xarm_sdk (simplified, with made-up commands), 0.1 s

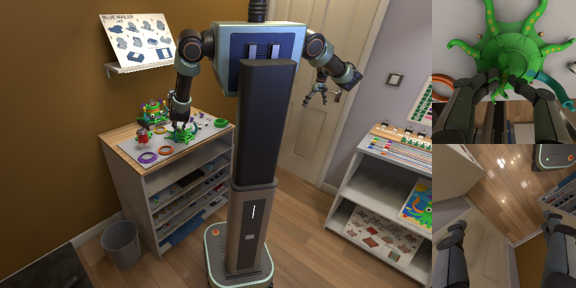R 425 -592 1077, 0 0 -100, 0 100 0, 126, tips 0 -75 146, 12 74 147, -12 74 147. L 465 302 934, -7 -6 -100, 52 -86 2, 13, tips 0 15 145, 12 -15 147, -12 -15 146. Base. Camera -809 295 1625, 83 -15 -54, -17 -99 1
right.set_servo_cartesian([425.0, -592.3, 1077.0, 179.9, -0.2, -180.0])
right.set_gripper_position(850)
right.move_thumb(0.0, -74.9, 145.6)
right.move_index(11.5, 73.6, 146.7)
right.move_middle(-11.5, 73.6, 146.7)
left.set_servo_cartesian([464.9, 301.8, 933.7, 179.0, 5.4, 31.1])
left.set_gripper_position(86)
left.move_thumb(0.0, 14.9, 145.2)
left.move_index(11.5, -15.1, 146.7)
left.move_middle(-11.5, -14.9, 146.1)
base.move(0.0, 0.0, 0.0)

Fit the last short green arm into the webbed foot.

right.set_servo_cartesian([424.3, -592.0, 1077.5, 179.9, -0.2, -180.0])
left.set_servo_cartesian([449.2, 259.5, 935.7, 178.8, 7.0, 44.4])
left.set_gripper_position(1)
left.move_thumb(0.0, -3.0, 137.1)
left.move_index(11.5, 0.8, 140.6)
left.move_middle(-11.5, -1.5, 140.7)
base.move(-0.2, 0.1, 0.0)
